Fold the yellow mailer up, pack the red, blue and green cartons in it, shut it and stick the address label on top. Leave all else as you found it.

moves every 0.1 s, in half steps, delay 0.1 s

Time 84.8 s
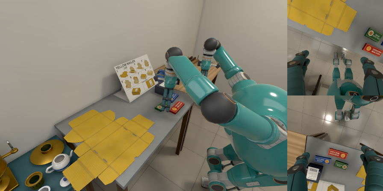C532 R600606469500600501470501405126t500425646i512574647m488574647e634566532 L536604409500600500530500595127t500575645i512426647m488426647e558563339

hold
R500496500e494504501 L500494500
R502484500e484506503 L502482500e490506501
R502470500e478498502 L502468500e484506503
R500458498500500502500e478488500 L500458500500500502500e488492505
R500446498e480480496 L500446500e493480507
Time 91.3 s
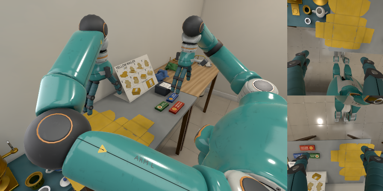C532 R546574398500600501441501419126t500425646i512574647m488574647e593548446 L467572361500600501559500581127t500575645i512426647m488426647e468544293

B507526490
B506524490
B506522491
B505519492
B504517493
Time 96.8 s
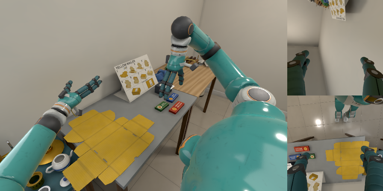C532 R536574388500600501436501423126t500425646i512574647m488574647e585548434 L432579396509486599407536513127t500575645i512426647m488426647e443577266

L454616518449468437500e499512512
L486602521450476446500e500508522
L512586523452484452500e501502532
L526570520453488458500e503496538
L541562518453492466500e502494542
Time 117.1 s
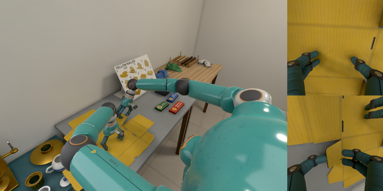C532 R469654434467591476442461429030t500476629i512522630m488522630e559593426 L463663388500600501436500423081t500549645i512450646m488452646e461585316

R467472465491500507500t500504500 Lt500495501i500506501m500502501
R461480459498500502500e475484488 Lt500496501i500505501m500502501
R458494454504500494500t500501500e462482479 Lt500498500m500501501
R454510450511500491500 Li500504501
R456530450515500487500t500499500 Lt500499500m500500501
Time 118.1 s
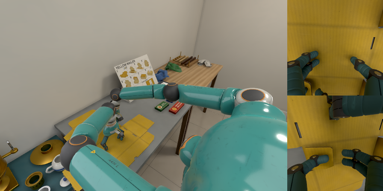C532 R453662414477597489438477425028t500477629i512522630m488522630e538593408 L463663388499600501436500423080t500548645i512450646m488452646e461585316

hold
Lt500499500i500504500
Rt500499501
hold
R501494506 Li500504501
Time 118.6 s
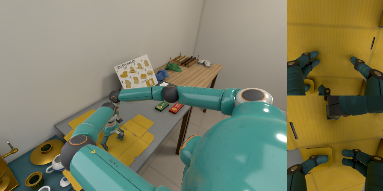C532 R453662414477597489438477425030t500476629i512522630m488522630e538594407 L463663388499600501436500423081t500548645i512450646m488452646e461585316

R505476512
R512454521500500498500 Lt500500501i500503501
R521440532
R533436539502500498500
R545440540502500496500e544458550
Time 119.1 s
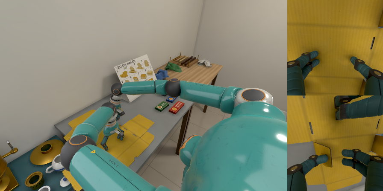C532 R457651419478597490438478424030t500475630i512522630m488522630e542589413 L463663388499600501436500423081t500548645i512450646m488452646e461585316

R560458527503500494500
R572486502499500492500
R582506483497498492500
R582514475497498492500
R583516473497498492500
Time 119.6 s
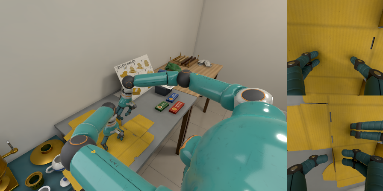C532 R479645420484598491438483424030t500475630i512522630m488522630e562583429 L463663388499600501436500423080t500548645i512450646m488452646e461585316

R583516473497498492500
R583516473497500492500e562494525
R581520473497500492500e558492521
R578530475499498492500
R574540478501498494500
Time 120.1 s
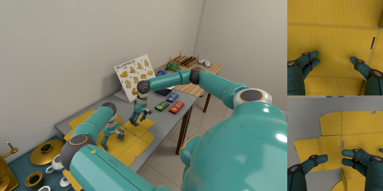C532 R502650413490599491437487423030t500475630i512522630m488522630e579582436 L463663388499600501436500423080t500548645i512450646m488452646e461585316

R564548481501500494500
R549544486500500496500
R531532491502500496500
R512518497
hold
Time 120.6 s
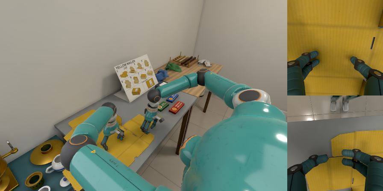C532 R514659409493600493437490423030t500475630i512522630m488522630e587585437 L463663388499600501436500423080t500548645i512450646m488452646e461585316

Lt500499500
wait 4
R498504500 Lt500500501
hold
Lm500499501
hold
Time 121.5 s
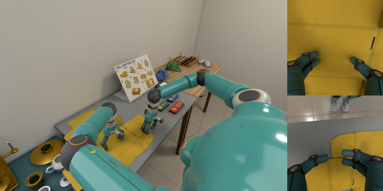C532 R514659409493599492437490423030t500475630i512522630m488522630e586585437 L463663388499600501436500423080t500548645i512450646m488452646e461585316

Lt500499500m500500501
R496514502 Li500504501
R496528500500500498500
R496536500502500498500
R494532499504500498500
R493522493
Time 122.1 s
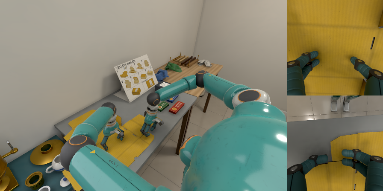C532 R513665409494600494437491423030t500475630i512522630m488522630e584589436 L463663388500600501436501423081t500548645i512450646m488452646e460585316

R491510491 Lt500500501i500503501
R489504489
R487502489498500500500t500501500
R490496495494500503500 Lt500499500
R492490497487500511500 Li500504500
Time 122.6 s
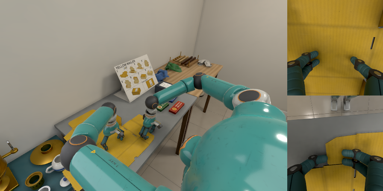C532 R512666406495600494437492423032t500473630i512522630m488522630e583590436 L463663388499600501436500423080t500548645i512450646m488452646e461585316

R494484499483500515500t500504499
R494480499483498515500t500505498
R492478497483498515500t500506498 Li500503501
R490476495481500516500 Lt500499501
R489472493481500516500t500507497e530490505
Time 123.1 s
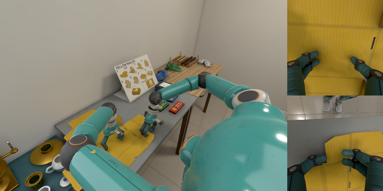C532 R511661406483596480439474425033t500472631i512522630m488522630e592589438 L463663388499600501436501423081t500548645i512450646m488452646e460585316

R489472493483500515500t500508497
R499494506494500505500t500508497
R512522521509500493500t500507498
R512542521517498483500
R503544510519500484500t500498501
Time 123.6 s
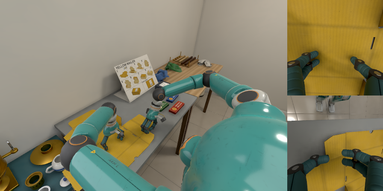C532 R513660408480595476440469426025t500480628i512522630m488522630e594588438 L463663388499600501436500423080t500548645i512450646m488452646e460585316

R494532497515500487500t500496502
R491514491
R487502489502500498500
R487500487 Lt500499500
R489492491496500502500t500499500
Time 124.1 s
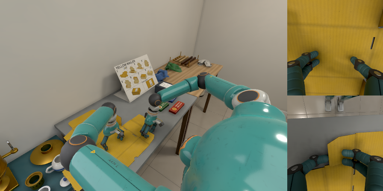C532 R512665407488598485438481424030t500475630i512522630m488522630e588590437 L463663388499600501436500423080t500548645i512450646m488452646e460585316

R491480493491500507500
R489472491487500511500t500503499 Lt500499500
R489470491485500513500t500504499
R485466487481500514500t500505499
R483464487481500514500t500504499 Lt500500501
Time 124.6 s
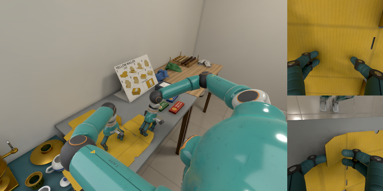C532 R510659404480595476440469427031t500474630i512522630m488522630e593589438 L463663388500600501436501423081t500548645i512450646m488452646e460586315

R480466480485500513500t500503499
R474466474489500511500e496492500
R465474465494500503500e472492498
R460484456502500496500 Lt500499500
R456504452509500491500t500501500
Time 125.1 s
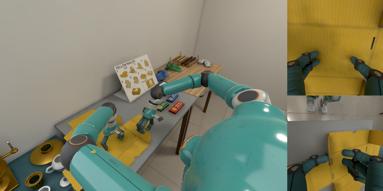C532 R504650397472590466443456431029t500477629i512522630m488522630e591587438 L463663388499600501436500423080t500548645i512450646m488452646e461585316

R454520450513500489500
R460538454515500487500
R465548463515500487500
R474552472515500487500
R481548482511500491500t500499501 Lt500500501
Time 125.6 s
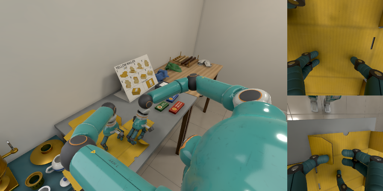C532 R493658384483596479439472426028t500478629i512522630m488522630e567592430 L463663388500600501436501423081t500548645i512450646m488452646e461585316

R491532491506500495500
hold
R498504502t500499500
Rt500498500 Lt500499500
Rt500498501
R498500502t500498501
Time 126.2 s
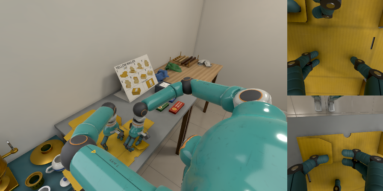C532 R492663382486598483438478425029t500477629i512522630m488522630e564594428 L463663388500600501436501423080t500548645i512450646m488452646e461585316

R503484508
R509464515t500498501
R516446527e524460520
R525436538500500498500 Lt500500501
R530438549502500496500t500501500
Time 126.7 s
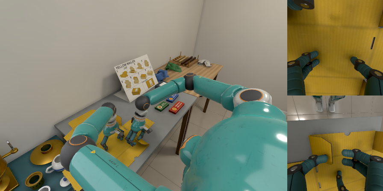C532 R496652387486598483438478425031t500475630i512522630m488522630e569586432 L463663388500600501436501423081t500548645i512450646m488452646e461585316

R533446557504500496500
R528468571504500496500
R521494582 Lt500499500
R517510588502500496500
R514512592
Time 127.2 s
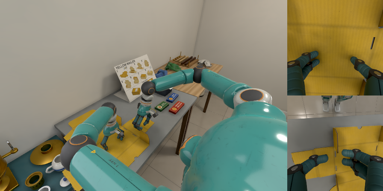C532 R504645407488598487438482424030t500476630i512522630m488522630e581580437 L463663388500600501436501423081t500548645i512450646m488452646e461585316

R512514589502500496500
R512516589502500496500e518494504
R512516589504500496500
R512518589
R511536581504500496500
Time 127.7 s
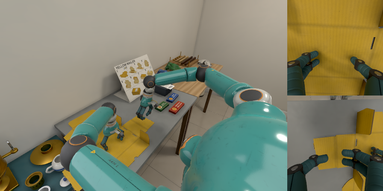C532 R507648430491599489437485423030t500476630i512522630m488522630e586580438 L463663388500600501436501423081t500548645i512450646m488452646e461585316

R510550571504500496500 Lt500500501
R508554553504500496500
R503546536504500496500 Lm500499500
R500530518
R497512508502500500500 Lt500499500m500500501
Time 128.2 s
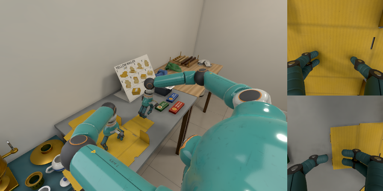C532 R509659443494599491437489423030t500476630i512522630m488522630e585585437 L463663388499600501436500423081t500548645i512450646m488452646e461585316

hold
hold
R498516500502500498500
R496530498 Lt500500501
R494536496502500498500 Lm500499501
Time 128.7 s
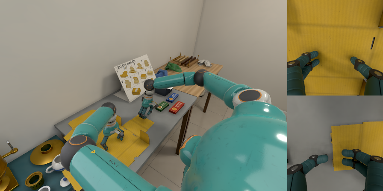C532 R509662443494600493437491423030t500476630i512522630m488522630e584587437 L463663388500600501436501423081t500548645i512450646m488452646e461585316

R494532496502500498500
R492520495
R489508491 Lt500499500m500500501
R487504487
R487504489
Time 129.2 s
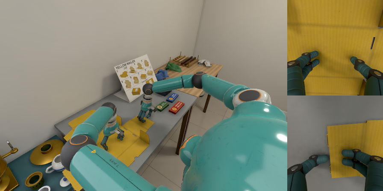C532 R507666441495600494437492423029t500476630i512522630m488522630e582589436 L463663388499600501436501423081t500548645i512450646m488452646e461585316

R491498493494500503500
R494492497487500509500e514494505
R496486500485500511500t500502499
R496482500485500513500 Lt500500501
R494480499485500513500t500503498
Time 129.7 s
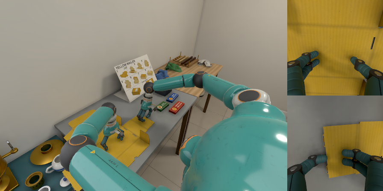C532 R507663440487598485438480424032t500473631i512522630m488522630e585588437 L463663388500600501436501423081t500548645i512450646m488452646e460585316

R494480497485500513500t500504498
R492478495485500513500t500505498
R491476493483500513500
R487476491483500513500t500506498 Lt500499500
R483472487485500513500
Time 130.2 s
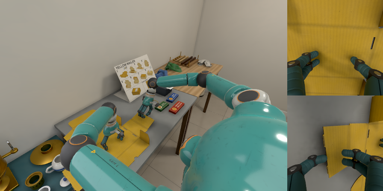C532 R506656439477593472441463428032t500474630i512522630m488522630e590588438 L463663388499600501436500423080t500548645i512450646m488452646e460585316

R478470480487500513500t500506498
R474470474487498511500t500506498
R471474469
R472482474496500502500t500504501
R490488495500500500500t500502502 Lm500499500
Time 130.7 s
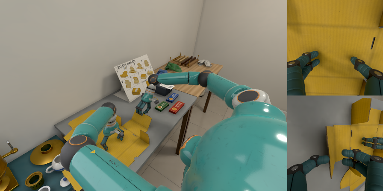C532 R501648433470589465444454431026t500480626i512522630m488522630e590587438 L463663388500600501436501423081t500548645i512450646m488452646e460585316

R514490521500500498500t500500503
R527492538496500502500t500499502
R531494541492500505500t500497501e528494502 Lt500500501
R520498528494500505500t500496500
Rt500497500
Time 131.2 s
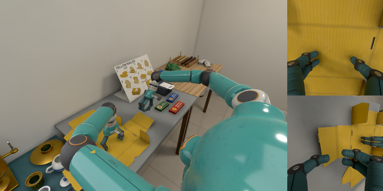C532 R507645440468587462445451433027t500478629i512522630m488522630e594586438 L463663388500600501436500423081t500548645i512450646m488452646e460585316

hold
Li500503501
R498502502i500501500
Rt500494506i500506506m500506506
Rt500478516i500522515m500522515
Rt500463516i500539516m500540516
Rt500461510i500543509m500543509
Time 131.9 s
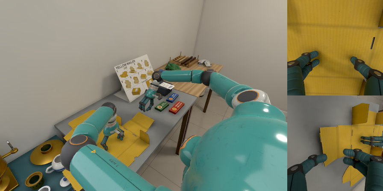C532 R507645440468587462445450433056t500463641i512536642m488536642e595586438 L463663388499600501436500423081t500548645i512450646m488452646e461585316

hold
Rt500483498m500514498
Ri500504499
hold
Rt500502500i500499500m500499500
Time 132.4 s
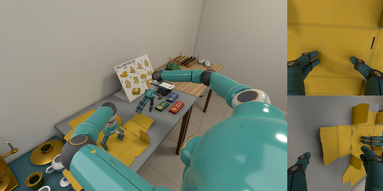C532 R507645440468587462445450433126t500426646i512573647m488573646e595586438 L463663388499600501436500423081t500548645i512450646m488452646e461585316

R498504502498500502500t500502500i500498500m500498500
R498506504494500503500t500505500i500496500m500495500
R500506504494500503500t500504501i500497501m500497501
R500506504494500503500t500511503i500492502m500491502
R500506502494500505500t500503500i500499500m500498500
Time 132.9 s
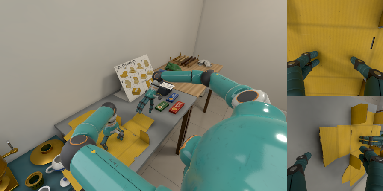C532 R507646440466584459447446435121t500431646i512569647m488569647e596587438 L463663388499600501436500423081t500548645i512450646m488452646e461585316

R500508502494500505500t500509502i500492502m500492502
R498506504494500503500t500497498i500501499m500500499
R498506504494500503500t500500499i500499499m500498499
R500506502494500505500t500499498i500500498
R500506502494500505500t500503499i500495499m500498499
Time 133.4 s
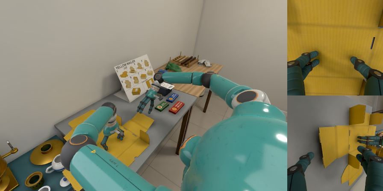C532 R507647440462580454449440438111t500436646i512565647m488563647e597590438 L463663388499600501436500423081t500548645i512450646m488452646e461585316

R498506504494500503500t500503499i500497499m500496499
R498508504494500503500t500504500i500496500m500496500
R498508502494500505500i500495500m500495500
R500508502496500506500t500506500i500495500m500495500
R500508502496500504500t500502500i500495500m500495500
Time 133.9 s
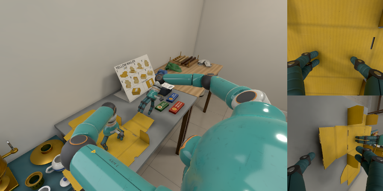C532 R507648440458575449453434442100t500440646i512558647m488557647e598592437 L463663388499600501436500423081t500548645i512450646m488452646e461585316

R500510504496500504500t500506500i500495500m500495500
R498516502496500504500t500507500i500495500m500495500
R498524502496500502500t500506500i500495500m500495500
R494530497i500495500m500495500
R489530491i500495500m500495500
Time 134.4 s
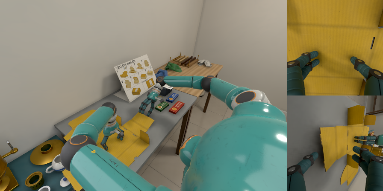C532 R508651441456572446454431444085t500449646i512551647m488550646e597596436 L463663388499600501436500423081t500548645i512450646m488452646e461585316

R480520480t500501500i500495500m500496500
R471510469t500502500i500495500m500495500
R471498467t500502500i500496500e490496499
R476484474t500502500i500495500m500495500e496488502
R483464485t500501500i500498500m500498500e502480504
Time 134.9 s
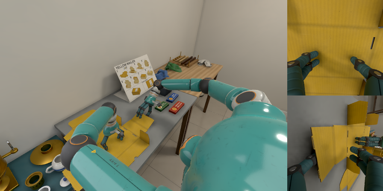C532 R502653434456572447454431444075t500452645i512544647m488544646e595596436 L463663388499600501436500423081t500548645i512450646m488452646e461585316

R489454491t500510500i500492500m500492500e503476506
R485442491t500520498i500485499m500485499e501472506
R481440482498500502500t500523497i500483498m500482498e499474506
R474438470t500520495i500485497m500485497e498474504
R474442458496500504500t500498501i500501501m500501501e498480504
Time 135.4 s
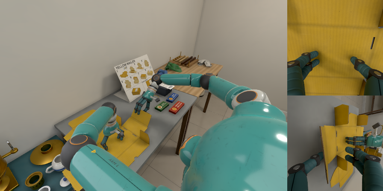C532 R499639429456572446455430444039t500471644i512528645m488527645e595589438 L463663388499600501436500423081t500548645i512450646m488452646e461585316

R471444443491500507500t500491503i500506502m500507502e500486502
R470452429487500509500i500506502m500506502e500494500
R467462417485500511500
R469480413485500511500t500501500i500499500m500499500
R474498424487500509500t500506499i500496500m500496500
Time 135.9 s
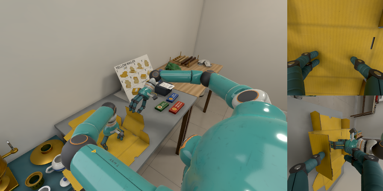C532 R491625410451563440460423451049t500465646i512531647m488530647e594589438 L463663388499600501436500423081t500548645i512450646m488452646e461585316

R483504438491500507500t500509498i500494499m500495499
R504504450t500509498i500494499m500494499
R524502460502500496500t500500501i500502500m500502500e522482506
R537502461511500491500e525462508
R544504460517500487500i500502501m500502501
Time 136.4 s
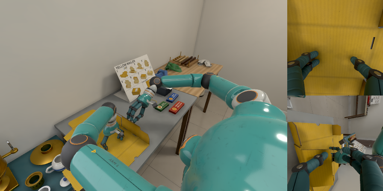C532 R493626395450561439461421453037t500472645i512527646m488527646e597587438 L463663388499600501436500423081t500548645i512450646m488452646e461585316

R534510473523500484500
R523516490528500482500t500502499i500497500m500498500
R514518499528502480500t500506498m500498499
R512520503528502480500t500504500i500497500m500497500
R512520503530502480500t500505499i500496499m500496499
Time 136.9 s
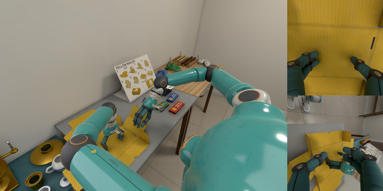C532 R501629390460581457450441437036t500473645i512526647m488527646e595578439 L463663388499600501436500423081t500548645i512450646m488452646e461585316

R512520503530502480500t500502501i500497500m500498501
R512520503530502480500t500504499i500497499m500498499
R512520503530502480500t500509498i500493499m500493499
R512520503530502480500t500501500i500499500m500499500e453480492
R512522503530502480500t500506498i500495499m500495499
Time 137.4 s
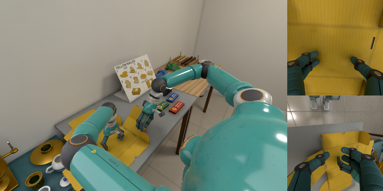C532 R506635391474595483440470425023t500481644i512520646m488521646e584573438 L463663388499600501436500423081t500548645i512450646m488452646e461585316

R512522503532502481500t500498502i500499501m500499501
R510524503530502482500t500502500i500498500m500498500
R508534503521502488500t500507498i500495499m500495499
R504540502513500491500t500501500i500499500m500499500
R502528502t500497501i500501501
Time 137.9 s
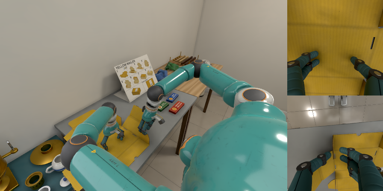C532 R509642393488599507437498423015t500485643i512517645m488517645e573573435 L463663388499600501436500423081t500548645i512450646m488452646e461585316

Rm500502501
hold
hold
R498518502t500501500i500499500m500499500
R498536502t500504499i500496499m500497499
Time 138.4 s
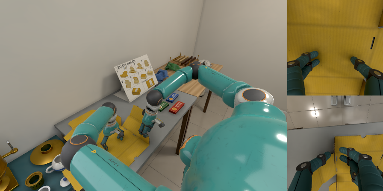C532 R509644393489599509437500422021t500480645i512518647m488519646e572575434 L463663388499600501436500423081t500548645i512450646m488452646e461585316

R498542502t500500501i500499500m500500501
R498538504t500503499i500497499m500498499
R498524502t500500501i500500501m500499501
Rt500502500i500498500m500498500
Rt500505498i500496499m500496499
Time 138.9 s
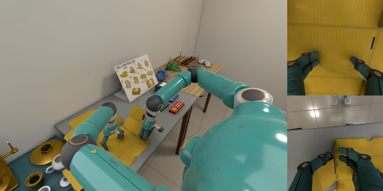C532 R510653393489599509437500422016t500483645i512516646m488517646e572579434 L463663388499600501436500423081t500548645i512450646m488452646e461585316

R498502502t500501500i500499500m500499500
Rt500503499i500497499m500497499
Rt500502502i500497501m500497501
hold
Rt500503501i500496501m500497501
